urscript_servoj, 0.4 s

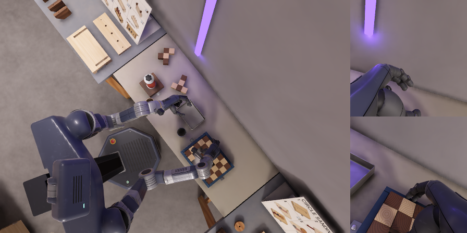R joints -24 33 34 73 8 -72 -22, 592 -96 49, -7 22 -97, 96 28 0, 73, tips 15 3 124, 24 90 126, 6 92 125, -10 43 56, -22 42 51. L joints 9 16 -14 122 5 -75 68, 532 134 260, 52 -63 -58, -77 -64 0, 46, tips 15 -16 124, 24 -77 126, 6 -77 125, -10 -40 66, -21 -39 59. Torso joints 609. Base. Camera 427 15 1457, 3 9 -100, 93 -36 0
servoj([-0.4255, 0.5833, 0.5925, 1.2813, 0.1376, -1.2646, -0.3853]) # right
rq_move(62) # right
set_thumb([0.015, 0.003, 0.124]) # right
set_index([0.024, 0.090, 0.126]) # right
set_middle([0.006, 0.092, 0.125]) # right
set_ring([-0.010, 0.043, 0.056]) # right
set_little([-0.022, 0.042, 0.051]) # right
servoj([0.1610, 0.2747, -0.2384, 2.1298, 0.0855, -1.3042, 1.1786]) # left
rq_move(134) # left
set_thumb([0.015, -0.016, 0.124]) # left
set_index([0.024, -0.077, 0.126]) # left
set_middle([0.006, -0.077, 0.125]) # left
set_ring([-0.010, -0.040, 0.066]) # left
set_little([-0.021, -0.039, 0.059]) # left
set_torso([0.609])
set_base([0.000, 0.000, 0.0000])

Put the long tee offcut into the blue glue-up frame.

servoj([-0.4258, 0.5712, 0.6250, 1.5050, 0.1170, -1.4279, -0.2333]) # right
rq_move(60) # right
set_index([0.024, 0.091, 0.126]) # right
set_middle([0.006, 0.091, 0.125]) # right
set_ring([-0.010, 0.040, 0.063]) # right
set_little([-0.021, 0.040, 0.056]) # right
servoj([0.2143, 0.3150, -0.2261, 2.0688, 0.0517, -1.4302, 1.0357]) # left
rq_move(133) # left
set_thumb([0.015, -0.017, 0.124]) # left
set_ring([-0.010, -0.040, 0.065]) # left
set_little([-0.021, -0.039, 0.058]) # left
set_base([0.000, 0.000, -0.0006])
